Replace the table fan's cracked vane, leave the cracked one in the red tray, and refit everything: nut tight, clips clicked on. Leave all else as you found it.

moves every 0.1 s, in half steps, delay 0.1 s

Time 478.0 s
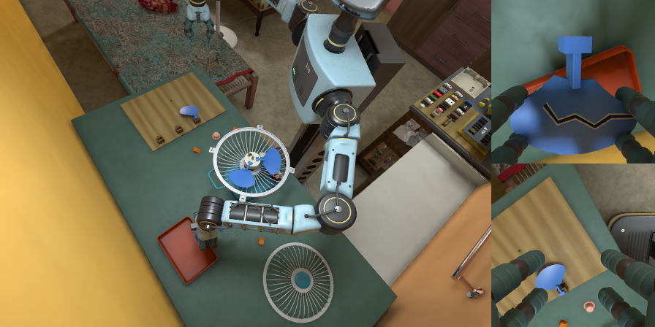C563 R470667474500600500599500511044t519470631i519530631m481530631r481470631e526631524 L488711284489599492530496405070t519542631i519456631m481458631r481540631e570640287

L502528498i503518499m503515499r503485499
Li503518499m503515499r503485499
L502502502500498500500i503518499m503515499r503485499
Li503518499m503515499r503485499
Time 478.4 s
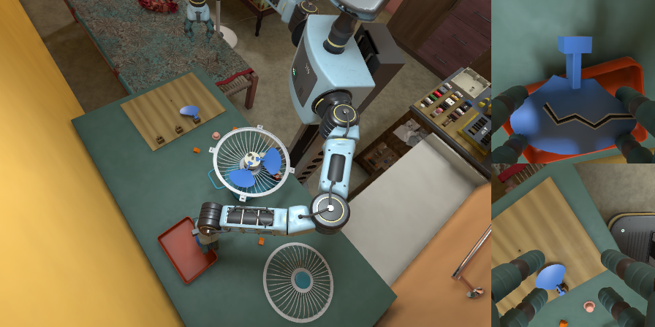C563 R470667474500600500599500511044t519470631i519530631m481530631r481470631e526632524 L488718283489599492537496407070t519542631i519456631m481458631r481540631e568641287

Li503518499m503515499r503485499
L496500498i503518499m503515499r503485499
L483506492i503518499m503515499r503485499
L464514484500498502500i503518499m503515499r503485499
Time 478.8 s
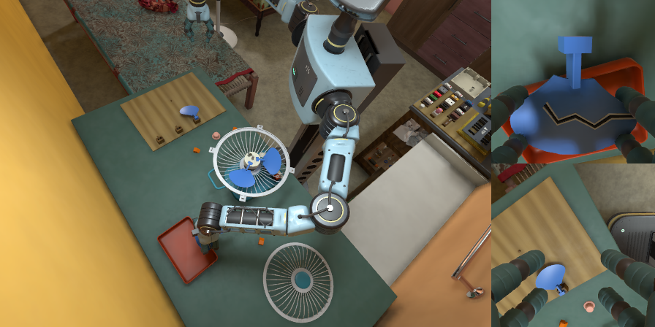C563 R470667474500600500599500511044t519470631i519530631m481530631r481470631e526632524 L488719283489599492538497408070t519542631i519456631m481458631r481540631e567641288

L441522476i503518499m503515499r503485499
L428528470500496502500i503518499m503515499r503485499
L422532466i503518499m503515499r503485499
L432532469500496502500i503518499m503515499r503485499
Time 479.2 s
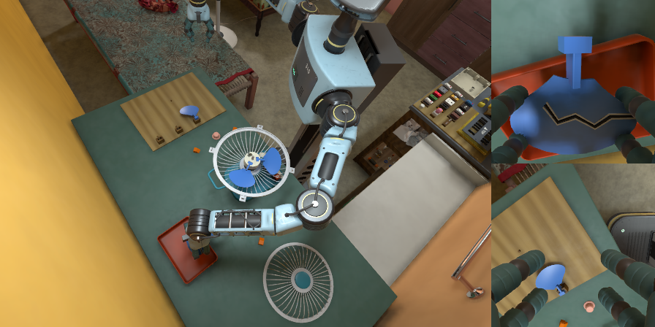C563 R470667474500600500599500511044t519470631i519530631m481530631r481470631e526632524 L479722279489599492539497408070t519542631i519456631m481458631r481540631e558644291

L451534479i503518499m503515499r503485499
L473538489i503518499m503515499r503485499
L489540495i503518499m503515499r503485499
L498542498i503518499m503515499r503485499
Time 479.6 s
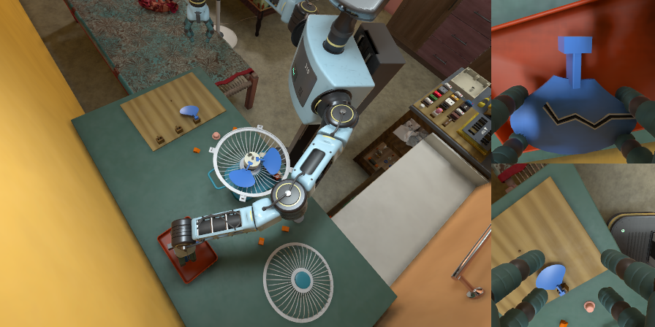C563 R470668474500600500599500511044t519470631i519530631m481530631r481470631e526632524 L469729274489599493541498409070t519542631i519456631m481458631r481540631e546649299

L500540500i503518499m503515499r503485499
L500532500i503518499m503515499r503485499
L502518502i503518499m503515499r503485499
L502506502i504518499m503515499r503485499
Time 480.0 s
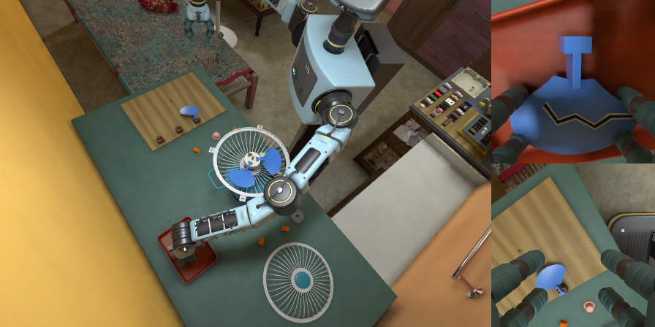C563 R470667474500600500599500511044t519470631i519530631m481530631r481470631e526632524 L469736274488599492541498409070t519542631i519456631m481458631r481540631e543653302

Li504518499m503514499r504485499
Li504518499m504514499r504485499
Li504518499m504514499r504485499
Lt499495500i502510500m502508500r502491500
Lt500499500i500501500m500501500r500499500
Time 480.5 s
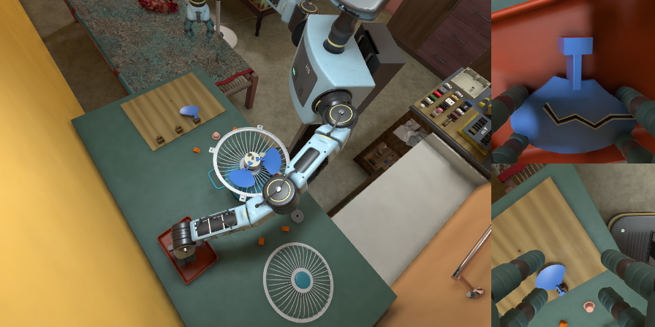C563 R470668474500600500599500511044t519470631i519530631m481530631r481470631e526632524 L469737274488599493541498409069t519542631i519456631m481458631r481541631e542654302

Lt500502500i500498500m500498500r500502500
Lt500504500i500496500m500496500r500504500
Lt500509500i500491500m500492500r500510500
Lt500512500i500488500m500488500r500513500
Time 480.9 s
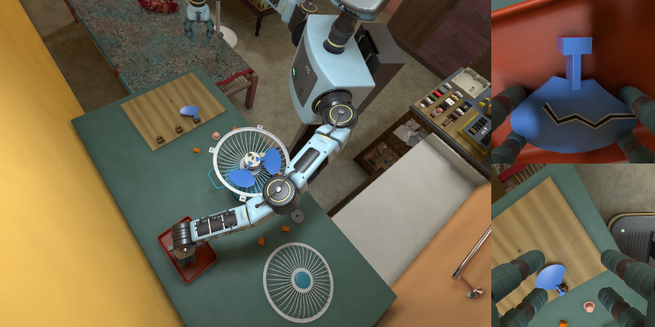C563 R470667474500600500599500511044t519470631i519530631m481530631r481470631e526632524 L469737274488599493541498409076t519545631i519453631m481455631r481544631e542654302

Li500488500r500512500
Lt500503500i500490500m500496500r500505500
L502494502
L502480502t500498500r500498500
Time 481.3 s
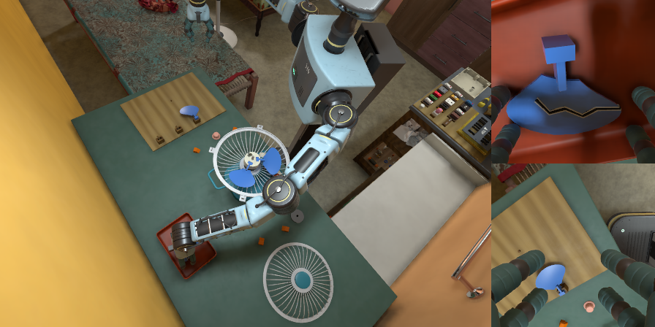C563 R470667474500600500599500511044t519470631i519530631m481530631r481470631e526632524 L469737274488599492541498409099t519555631i519440631m481445631r481555631e542654302

L502464502i500501500m500501500
L504454502i500507500r500499500
L506438503i500508500
L505416510500500498500e516456480
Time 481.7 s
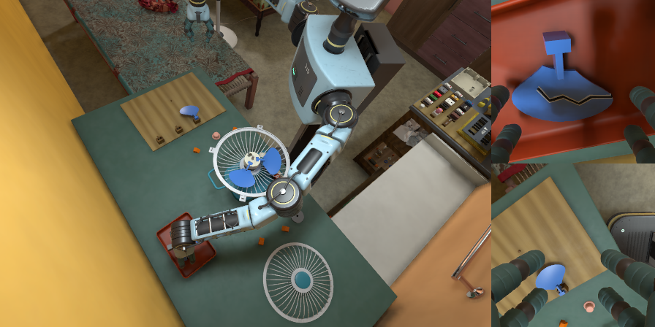C563 R470667474500600500599500511044t519470631i519530631m481530631r481470631e526632524 L469731274488599492541498409095t519554631i519442631m481446631r481554631e544651300

L508398519t500489500i500508500m500510500r500490500
L514386533502500498500t500488500i500512500m500512500r500489500
L519382546504500496500t500488500i500512500m500511500r500489500
L522384558t500490500i500512500m500511500r500489500
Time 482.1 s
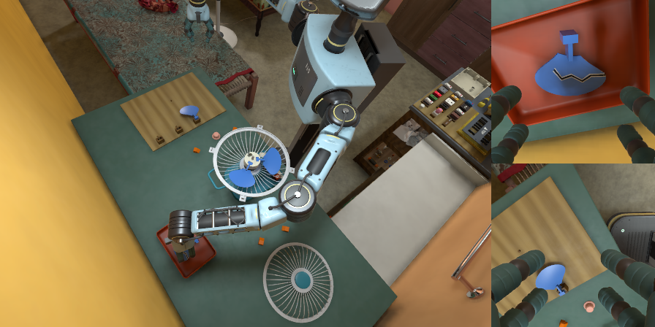C563 R470668474500600500599500511044t519470631i519530631m481530631r481470631e526631524 L470714278489599492541497409075t519544631i519453631m481454631r481546631e549643295

L526388568503500494500t500495500i500505500m500504500r500496500
L526390572505500493500t500496500i500505500m500504500r500496500
L526392574505500493500t500499500i500502500
L526394576505500493500t500495499i500507499m500507499r500493499e504464500
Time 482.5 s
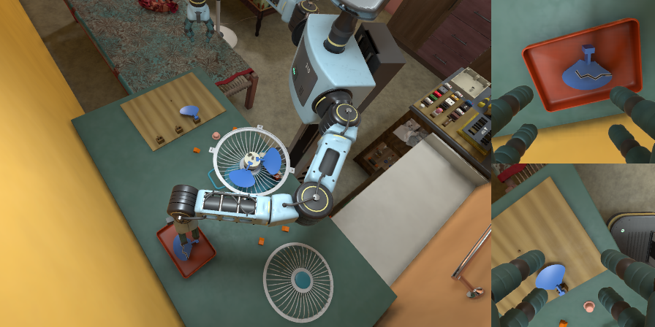C563 R470667474500600500599500511044t519470631i519530631m481530631r481470631e526631524 L474694289491599494541498409060t519537631i519461631m481461631r481539631e555637292

L529400581505500493500t500499500i500502500m500502500r500498500
L532408591505500493500t500494499i500509499m500508499r500492499
L535422601505500493500t500502500i500500501m500499500r500501500
L538434609505500493500i500499500m500499500r500501500
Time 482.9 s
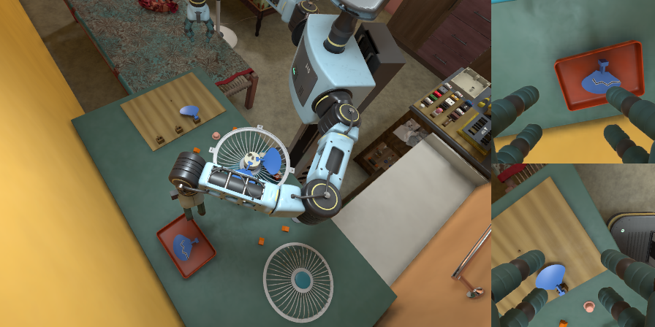C563 R470667474500600500599500511044t519470631i519530631m481530631r481470631e526631524 L479677304494600496541499409050t519533631i519466631m481466631r481534631e557631291

L540450612505500491500
L540464612
L537478603503500494500
L529486583504500496500
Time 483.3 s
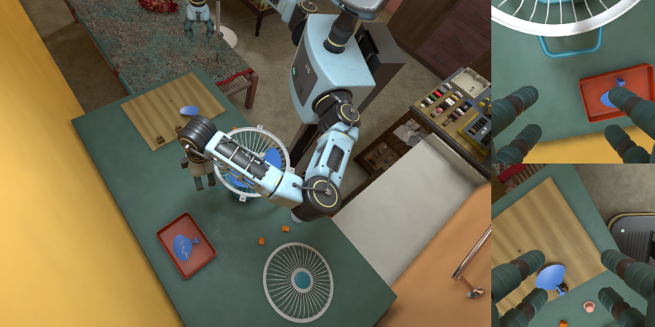C563 R470668474500600500599500511044t519470631i519530631m481530631r481470631e526631524 L485669323497600498541499409056t519536631i519464631m481464631r481536631e555628292

L522492556504500496500
L511496531e489492507
hold
hold
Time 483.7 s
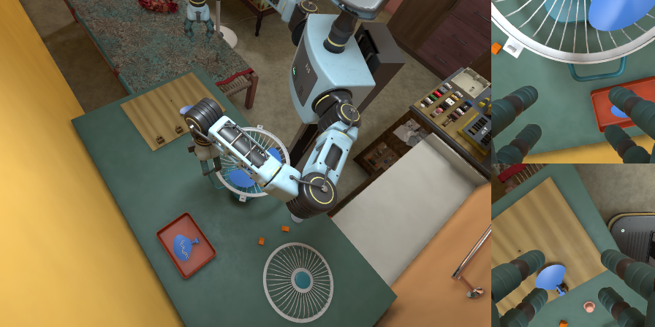C563 R470668474500600500599500511044t519470631i519530631m481530631r481470631e526631524 L488668333500600499541499409056t519536631i519464631m481464631r481536631e552628294

hold
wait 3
L504498502
hold
L502498502
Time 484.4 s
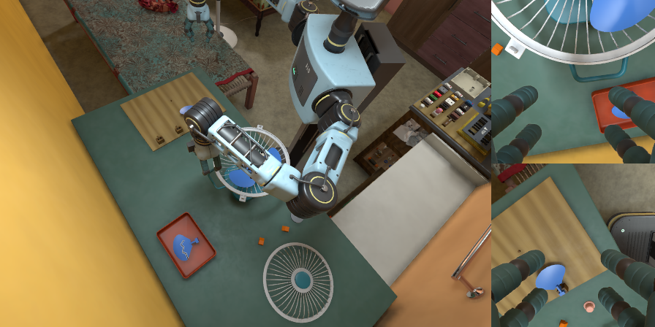C563 R470668474500600500599500511044t519470631i519530631m481530631r481470631e526631524 L488668333500600500541500409056t519536631i519464631m481464631r481536631e552627294

hold
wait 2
B499500503
B496501512
B491503527
